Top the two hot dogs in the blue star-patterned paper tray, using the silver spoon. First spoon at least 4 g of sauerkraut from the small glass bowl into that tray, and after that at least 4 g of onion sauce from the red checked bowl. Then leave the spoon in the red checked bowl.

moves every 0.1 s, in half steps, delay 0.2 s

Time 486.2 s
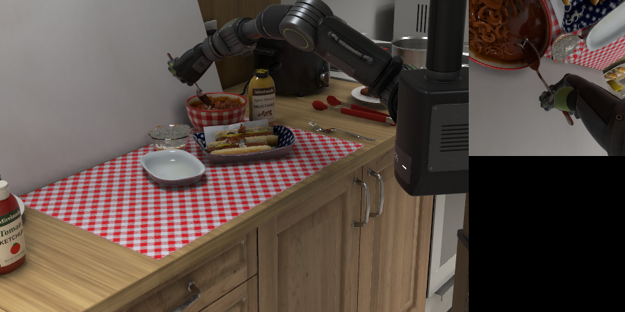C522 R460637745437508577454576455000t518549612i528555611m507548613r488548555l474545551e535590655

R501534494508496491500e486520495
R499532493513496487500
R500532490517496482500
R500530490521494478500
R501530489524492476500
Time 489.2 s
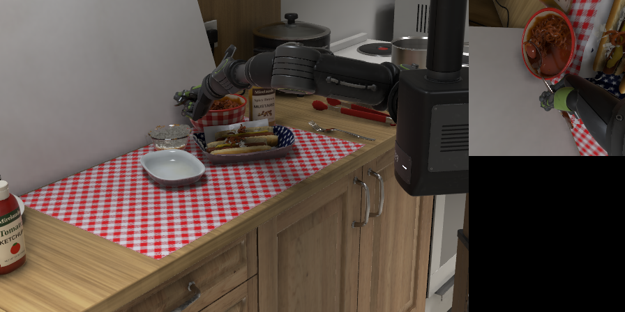C522 R462650729413500549521591537000t518549612i528555611m507548613r488548555l474545551e526607627

hold
hold
hold
hold
hold
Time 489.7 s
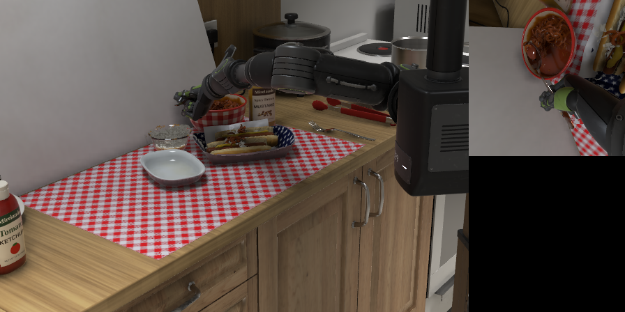C522 R462650729413500549521591537000t518549612i528555611m507548613r488548555l474545551e526607627

hold
hold
hold
hold
hold
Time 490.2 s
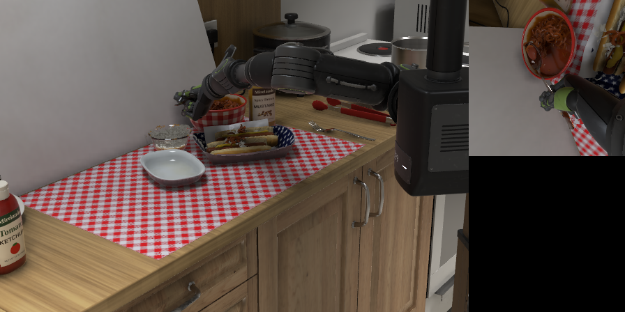C522 R462650729413500549521591537000t518549612i528555611m507548613r488548555l474545551e526607627

hold
hold
hold
hold
hold
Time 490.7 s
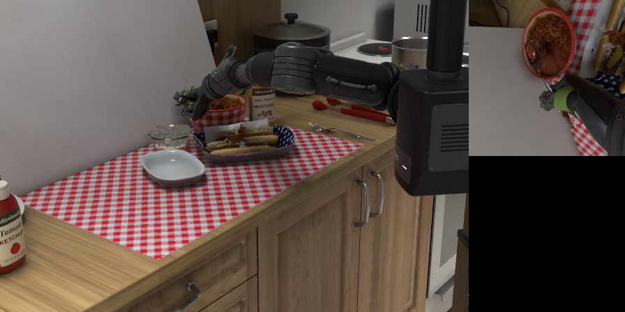C522 R462650729413500549521591537000t518549612i528555611m507548613r488548555l474545551e526607627

hold
hold
hold
hold
hold
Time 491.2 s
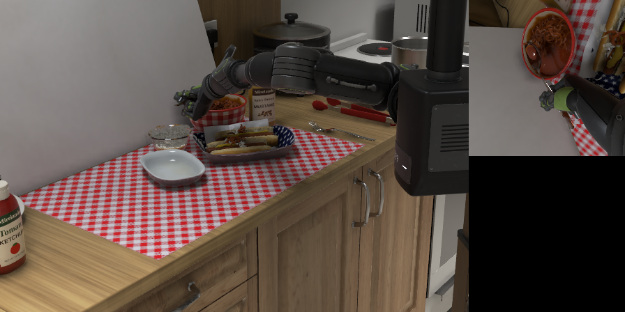C522 R462650729413500549521591537000t518549612i528555611m507548613r488548555l474545551e526607627

hold
hold
hold
hold
hold
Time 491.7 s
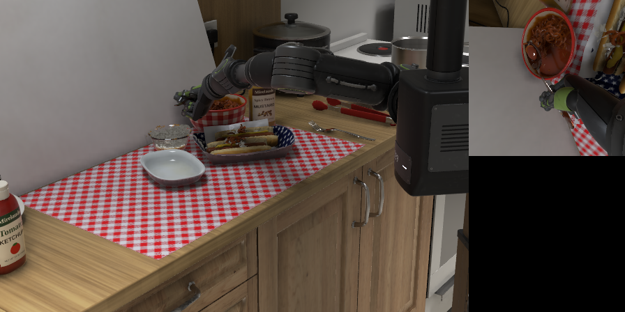C522 R462650729413500549521591537000t518549612i528555611m507548613r488548555l474545551e526607627

hold
hold
hold
hold
hold
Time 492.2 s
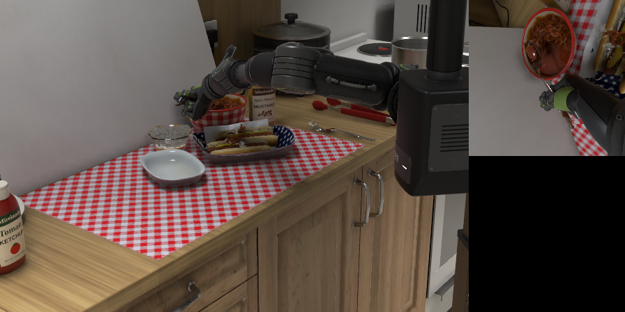C522 R462650729413500549521591537000t518549612i528555611m507548613r488548555l474545551e526607627

hold
hold
hold
hold
hold
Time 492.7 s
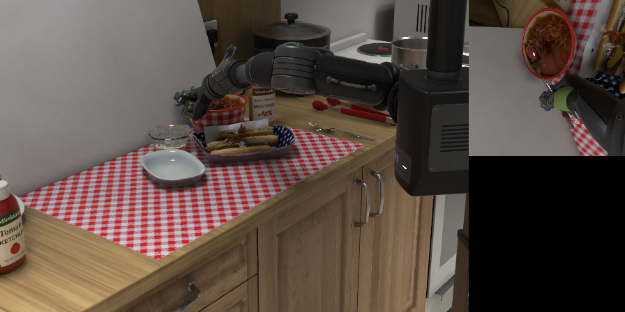C522 R462650729413500549521591537000t518549612i528555611m507548613r488548555l474545551e526607627

hold
hold
hold
hold
hold
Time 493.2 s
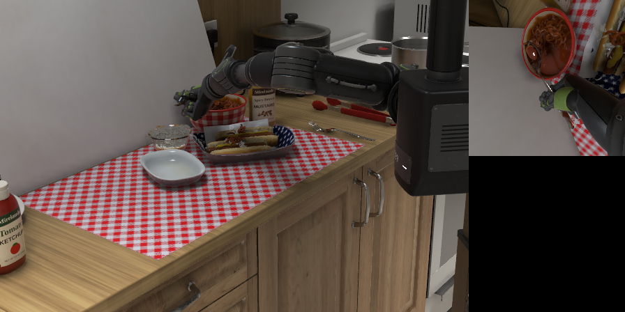C522 R462650729413500549521591537000t518549612i528555611m507548613r488548555l474545551e526607627

hold
hold
hold
hold
Rt502516492i496491496
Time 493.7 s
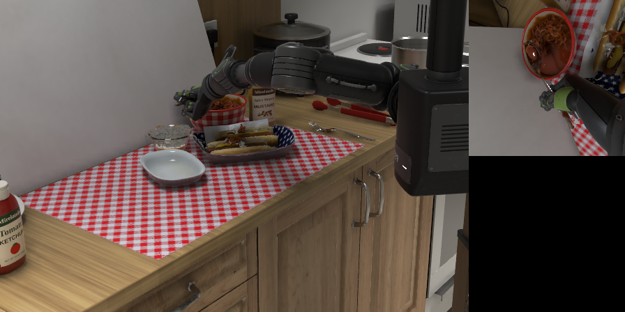C522 R462650729413500549521591537000t518549612i528555611m507548613r488548555l474545551e526607627

hold
hold
hold
Rt501515493
hold
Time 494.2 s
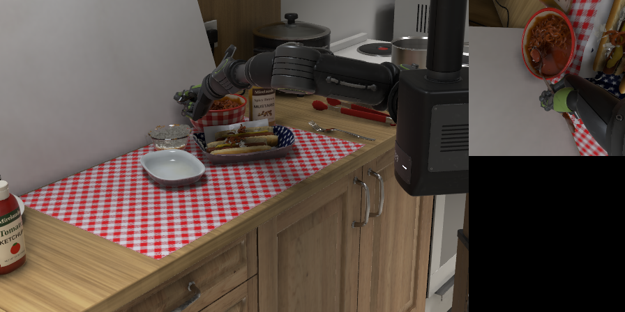C522 R462650729413500549521591537000t518550611i528555611m507548613r488548555l474545551e526607627

hold
hold
hold
hold
hold
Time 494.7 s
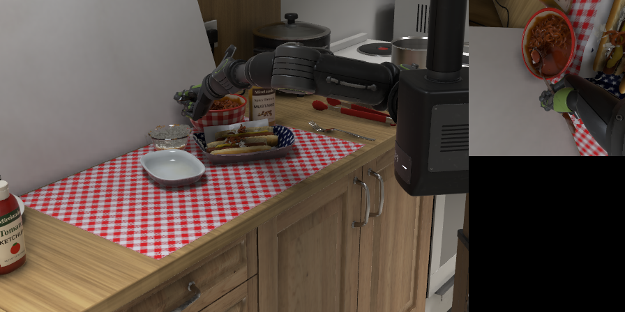C522 R462650729413500549521591537000t518549611i528555611m507548613r488548555l474545551e526607627

hold
hold
hold
hold
hold
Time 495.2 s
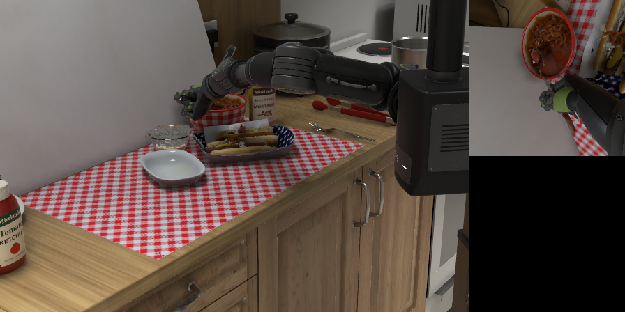C522 R462650729413500549521591537000t518549611i528555611m507548613r488548555l474545551e526607627

hold
hold
hold
hold
hold
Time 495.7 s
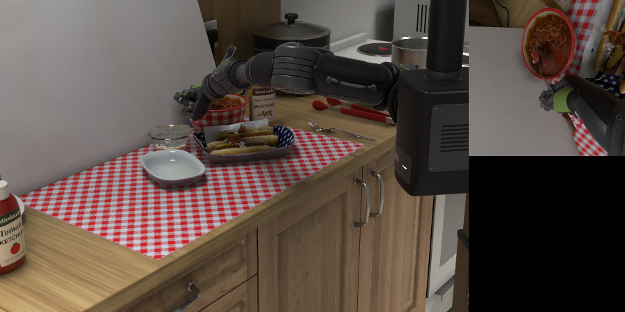C522 R462650729413500549521591537000t518549611i528555611m507548613r488548555l474545551e526607627

hold
hold
hold
hold
hold
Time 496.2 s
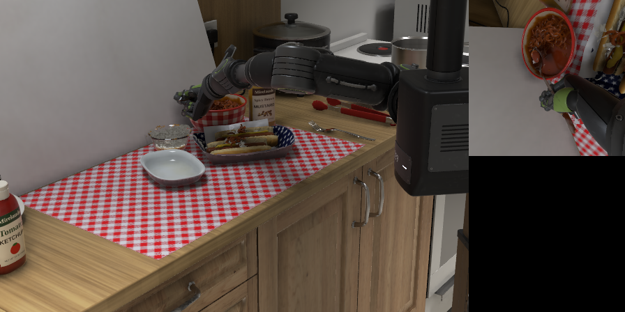C522 R462650729413500549521591537000t518549611i528555611m507548613r488548555l474545551e526607627

hold
hold
hold
hold
hold
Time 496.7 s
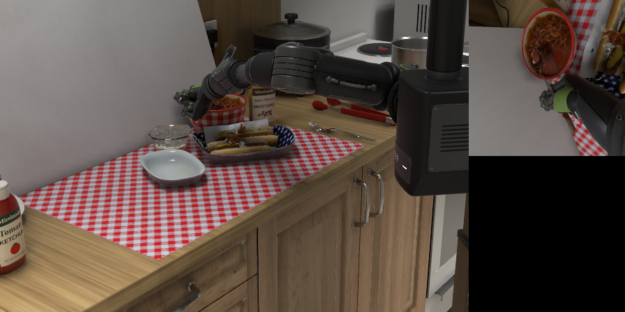C522 R462650729413500549521591537000t518549611i528555611m507548613r488548555l474545551e526607627

hold
hold
hold
hold
hold
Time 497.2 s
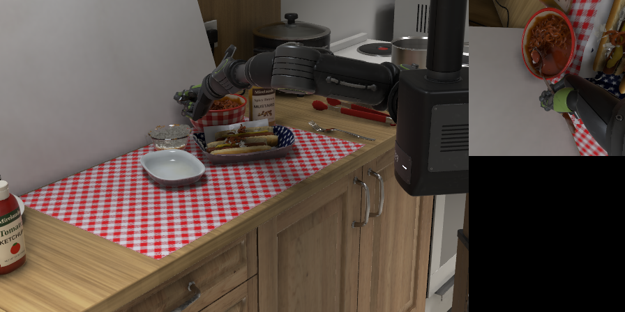C522 R462650729413500549521591537000t518549611i528555611m507548613r488548555l474545551e526607627

hold
hold
hold
hold
hold
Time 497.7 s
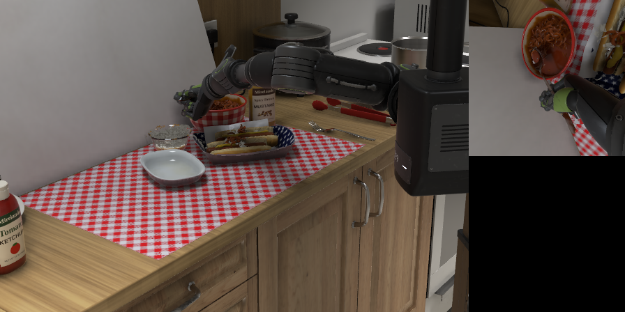C522 R462650729413500549521591537000t518549611i528555611m507548613r488548555l474545551e526607627

hold
hold
hold
hold
hold
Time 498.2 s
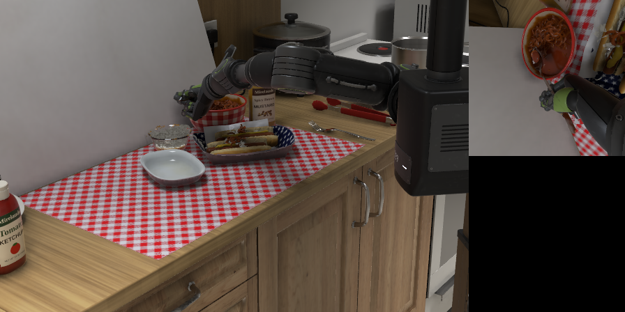C522 R462650729413500549521591537000t518549611i528555611m507548613r488548555l474545551e526607627

hold
hold
hold
hold
hold
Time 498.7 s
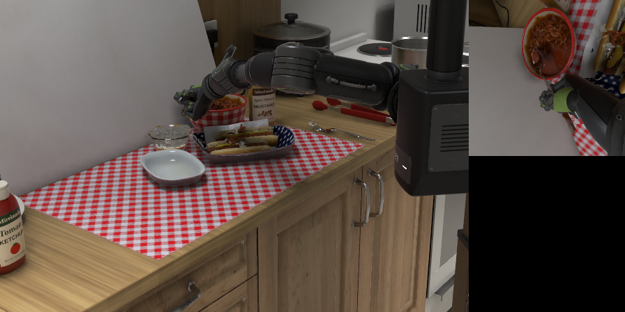C522 R462650729413500549521591537000t518549611i528555611m507548613r488548555l474545551e526607627

hold
hold
hold
hold
hold
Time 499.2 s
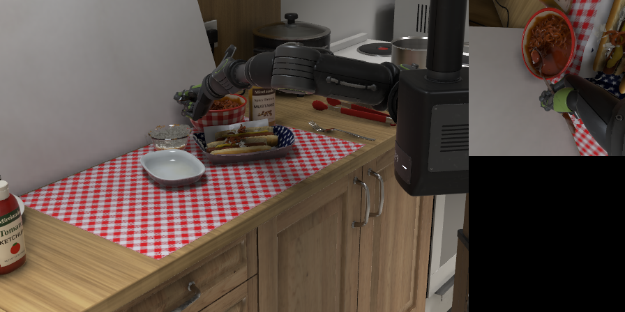C522 R462650729413500549521591537000t518549611i528555611m507548613r488548555l474545551e526607627

hold
hold
hold
hold
hold
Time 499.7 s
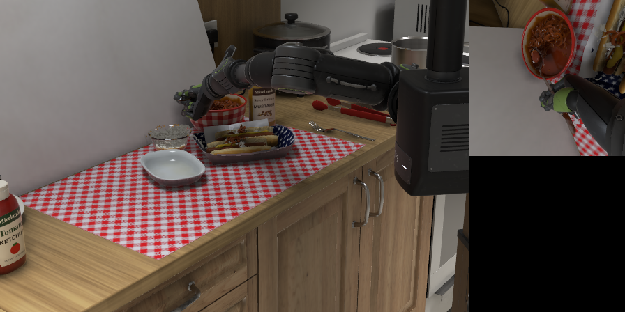C522 R462650729413500549521591537000t518549611i528555611m507548613r488548555l474545551e526607627

hold
hold
hold
hold
hold
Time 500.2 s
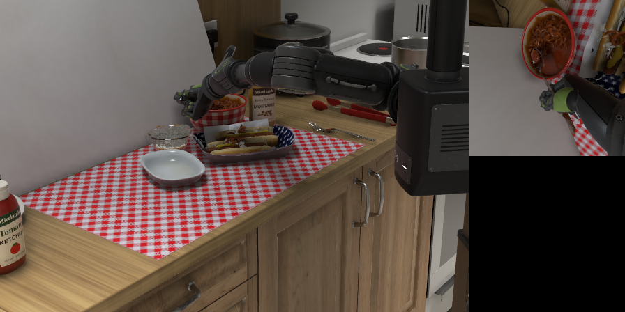C522 R462650729413500549521591537000t518549611i528555611m507548613r488548555l474545551e526607627

hold
hold
hold
hold
hold
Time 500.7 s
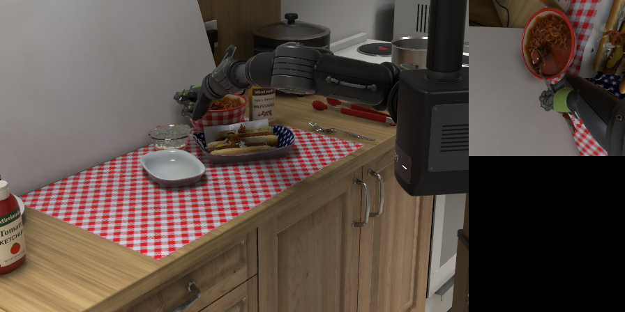C522 R462650729413500549521591537000t518549611i528555611m507548613r488548555l474545551e526607627

hold
hold
hold
hold
hold
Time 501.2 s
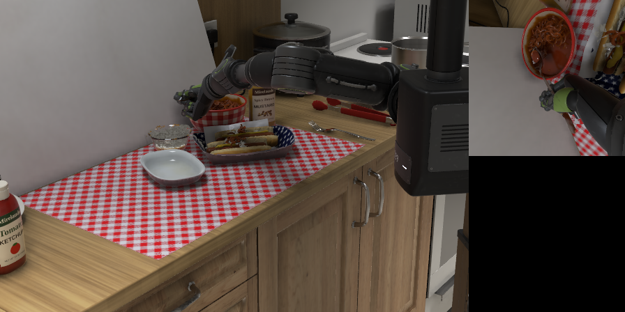C522 R462650729413500549521591537000t518549611i528555611m507548613r488548555l474545551e526607627

hold
hold
hold
hold
hold
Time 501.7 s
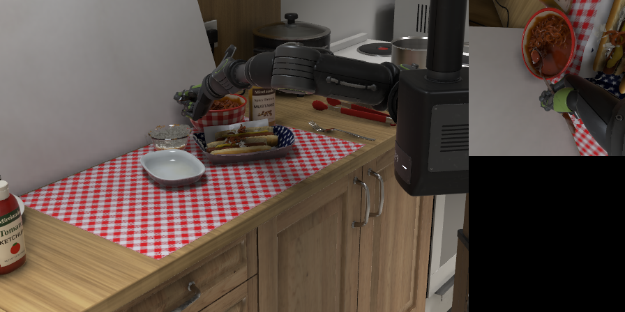C522 R462650729413500549521591537000t518549611i528555611m507548613r488548555l474545551e526607627

hold
hold
hold
hold
hold
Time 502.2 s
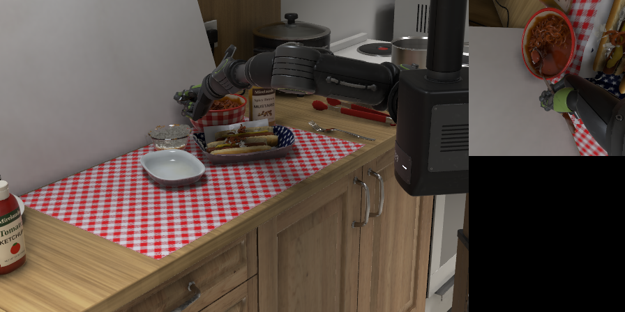C522 R462650729413500549521591537000t518549611i528555611m507548613r488548555l474545551e526607627

hold
hold
Re504476512
Re509458521
Re512454526
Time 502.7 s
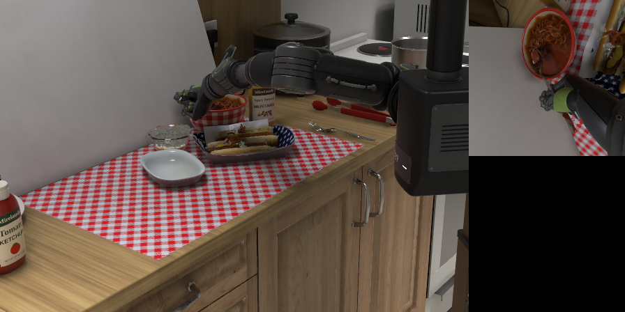C522 R462650729413500549521591537000t518549611i528555611m507548613r488548555l474545551e526607627

R504494489499498498500e515458516
R507488467498500497500e522456496
R510482444496500495500e528452478
R511482436495500494500t500514495e539440485
R512484437494500492500t501515493e549424510
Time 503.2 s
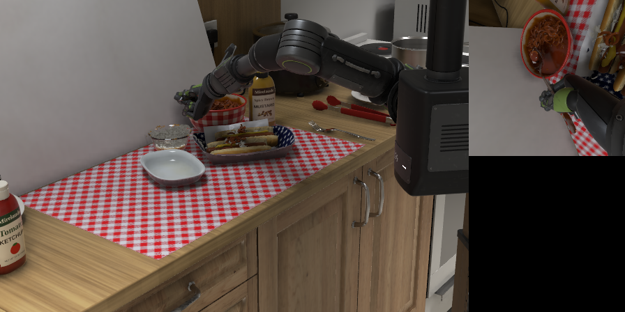C522 R463649725413501549522591536000t518549611i528555611m507548613r488548555l474545551e530596630

R513492442492502493500e567404557
R512492437494500495500t501516493e580404590
R510492431494496495500e568434561
R514496426494492495500e549462518
R519504427492488493500i496490496
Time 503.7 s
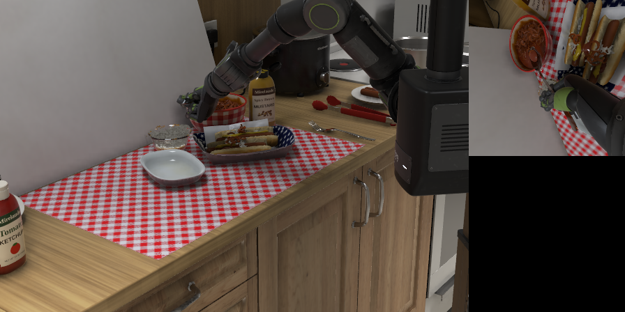C522 R465646709413509549527591531000t518550611i528555611m507547613r488548555l474545551e544577636

R522508424491486495500
R528510428491484495500i495490496
R529510430492482496500
R530512428492480496500e526494442
R529512430491478495500e525496448
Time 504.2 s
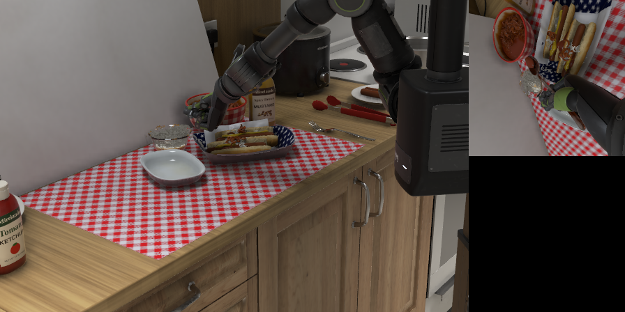C522 R470648691409516538528592528000t518550611i528555611m507548613r488548555l474545551e555569636

R530514431488478494500e531492471
R523510444482484499500e528492484
R511504469474494502500e512500486
R499496493468504502500e502500499
R493490508465510504500
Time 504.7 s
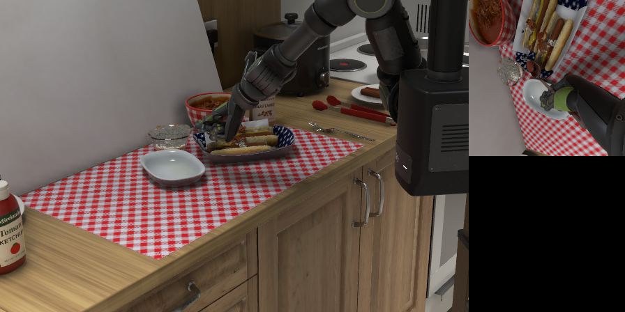C522 R477651674404521520525594521000t518550611i527556611m507548613r488548555l474545551e562567625

R494484515464512505500
R495480519465512507500
R496480521465512507500e491498517
R496480524465512507500e490500520
R497480525466512509500e494498528
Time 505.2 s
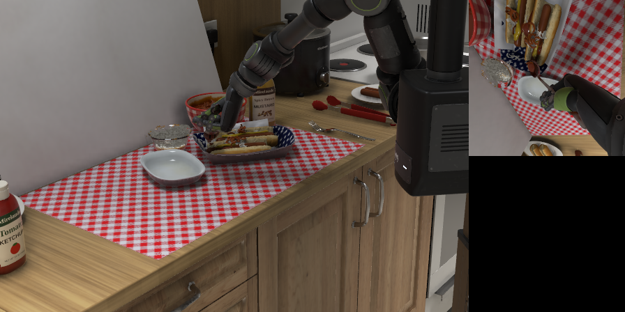C522 R475648677405524522522597489000t518550611i527556611m507548613r488548555l474545551e562567628

R498480527466512509500e499496538
R501482527466512509500e499496541
R502482529467512510500e494500535
R502484529466512511500e489504529
R503484530466512511500e485506527
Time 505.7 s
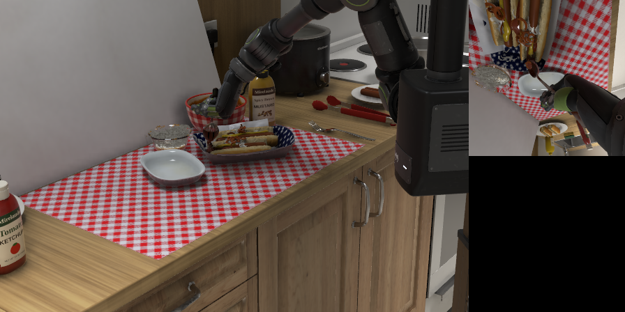C522 R475644685406524525512590458000t518550611i527556611m507548613r488548555l474545551e561566636

R504488528470508510500e486506524
R504494515484504505500t500506498i498495498m500502499r500500501l500500501
Rr500499501
Rt500508497r500499502l501500502
Rt501513494i498491497m499498498r500500501l501500501
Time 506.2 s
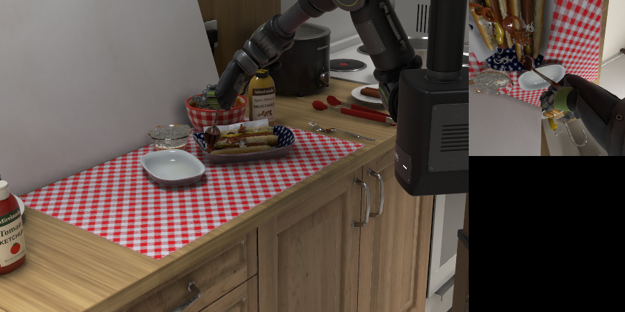C522 R475641691406523526502578438000t518550612i526557611m507548613r488548555l474545551e558567642

Rr500500499
Ri497491497l500500499
Rt500505498i497494498m500501500r500501498l500500498
Rt499499500i499497499m500504502l500500499
Rt499499500i500497499r500500501l500500501
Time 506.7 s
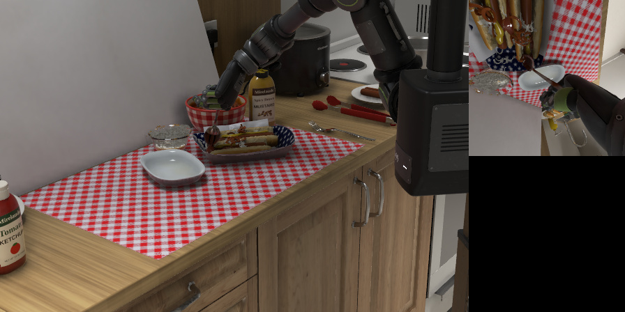C522 R475641691406523526502578438000t517551611i527557611m506549612r488548556l474545552e558567642

Ri500498499r500499503l500499502
Rl500499502
Rt500499499m499503502r500499502l500500502
Rm499504502
Ri500499500r500500501l500500501
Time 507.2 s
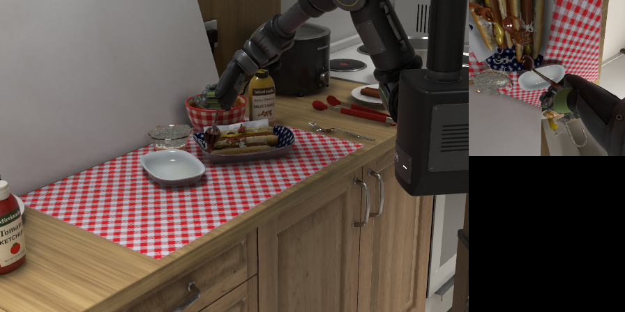C522 R475641691406523526502578438000t517550611i527556611m506550612r488547558l474544553e558567642

Rm499504502r500500501
hold
Rt500499500
Ri500499500m499504502
hold
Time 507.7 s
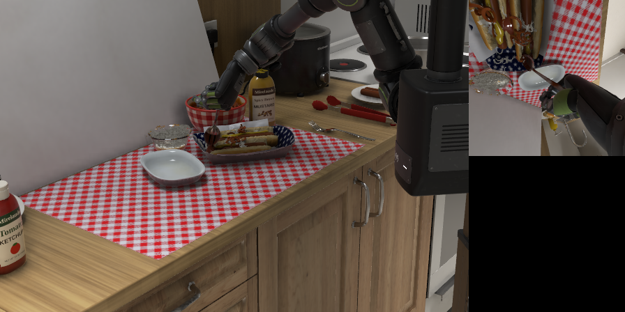C522 R475641691406523526502578438000t517549610i527556611m505550613r488547559l474545554e558567642

hold
hold
hold
hold
Rm501500500
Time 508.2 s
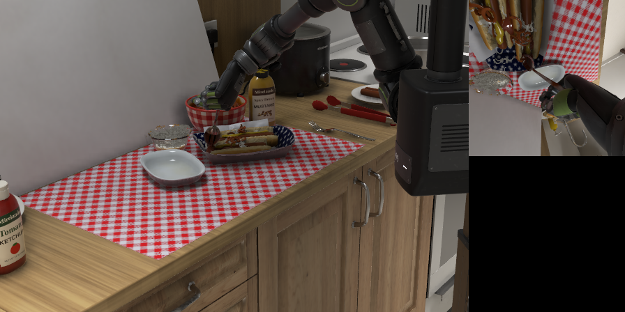C522 R475641691406523526502578438000t517547610i528556611m504553614r488547559l474545554e558567642

hold
Rm501499500
hold
Rt501501500
hold
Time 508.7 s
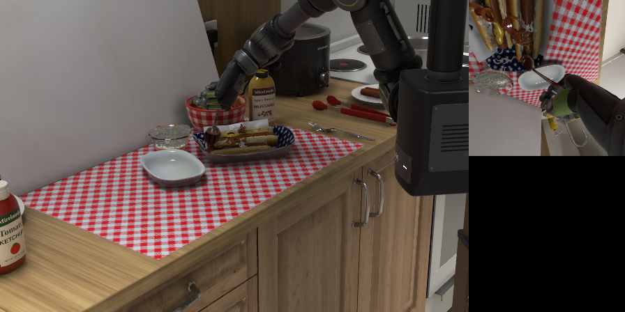C522 R475641691406523526502578438000t517547610i528556611m505553615r488547559l474545554e558567642

Rt501502500m500499499
Ri499499500
hold
hold
hold
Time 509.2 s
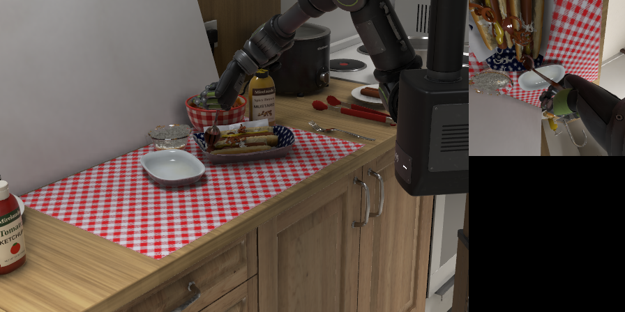C522 R475641691406523526502578438000t517547611i527556611m505553614r488547559l474545554e558567642

hold
hold
Rm501499500
Rm501498499
Rm501498499
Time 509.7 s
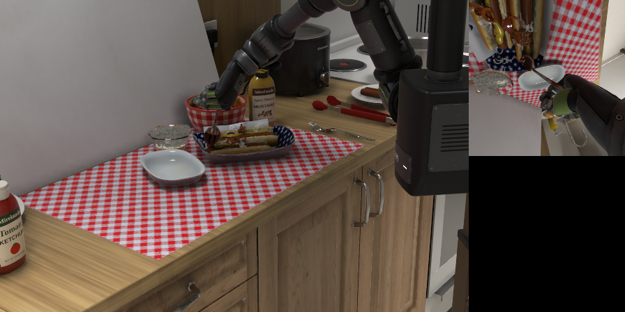C522 R475641691406523526502578438000t517548611i527556611m505553614r488547559l474545554e558567642

hold
hold
hold
hold
hold
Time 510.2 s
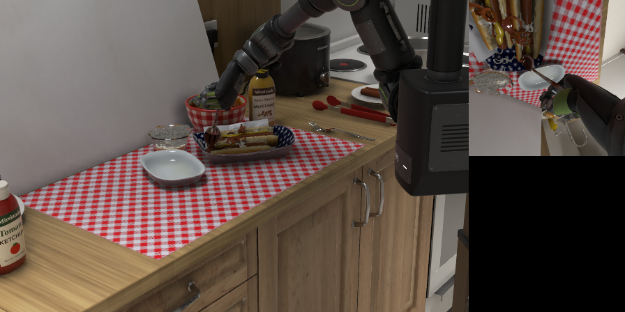C522 R475641691406523526502578438000t517547611i527556611m506553614r488547559l474545554e558567642

hold
hold
hold
hold
Rt501502499i500499500m500499500
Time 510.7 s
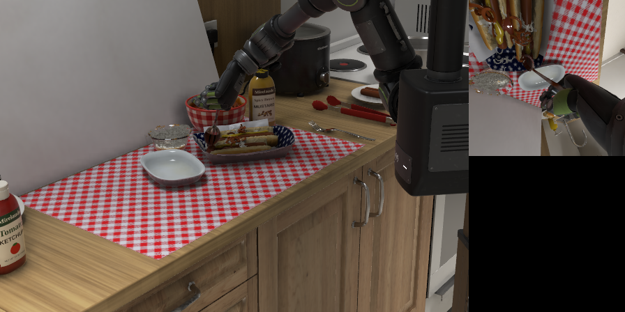C522 R475641691406523526502578438000t517547611i527556611m506553614r488547559l474545554e558567642

Rt500497500i500502500m500503500r500500501l500500501
Rt500490501i500507501m500509501r500500502l500499503
Rt500487502i501510502m500510500r500500504l500500504
Rt500489501m500509500r500499504l500500503
Rt500494501i500507502
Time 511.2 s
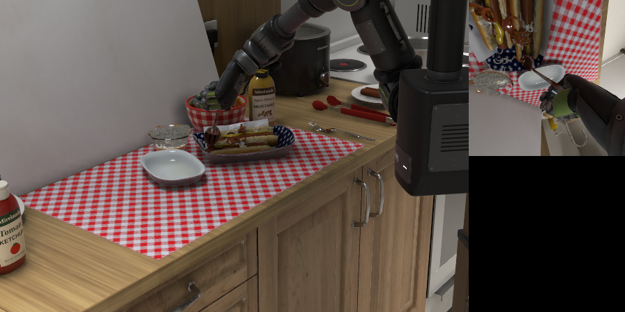C522 R475641691406523526502578438000t517543611i527557612m506558615r488547560l474544556e558567642

hold
Ri499502500
Rt500504500i499497499m501496500
Rt499504501i499499500m501495500
Rm501495500
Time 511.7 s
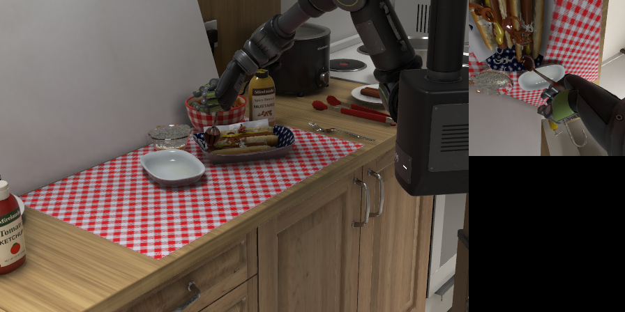C522 R475641691406523526502578438014t517535613i527565613m506565614r488546564l474544558e558567642

Rt499504500i499500500m500494499
Rt500506500i500497500m500494500
hold
Rt500505499m500497500
Rt500504499i500495499
